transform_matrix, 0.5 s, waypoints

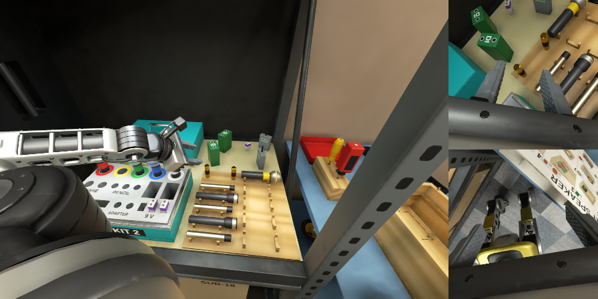R 281 -152 1167, 0 0 -100, 0 -100 0, 110. L 361 431 1012, 79 5 -61, -31 -83 -46, 48. Base. Head 43 35. Camera 104 60 1346, 59 56 -58, 68 -73 0
right matrix: 1.000 0.001 0.004 0.281 0.001 -1.000 0.001 -0.152 0.004 -0.001 -1.000 1.167; gripper: 0.110
left matrix: 0.530 -0.306 0.790 0.361 -0.550 -0.834 0.046 0.431 0.645 -0.459 -0.611 1.012; gripper: 0.048
base: 0.000 0.000 0.000
head: 0.754 0.619

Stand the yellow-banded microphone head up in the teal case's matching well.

right matrix: 1.000 0.001 0.003 0.281 0.001 -1.000 0.001 -0.152 0.003 -0.001 -1.000 1.167
left matrix: 0.672 -0.541 0.506 0.501 -0.728 -0.608 0.317 0.328 0.136 -0.581 -0.802 0.984
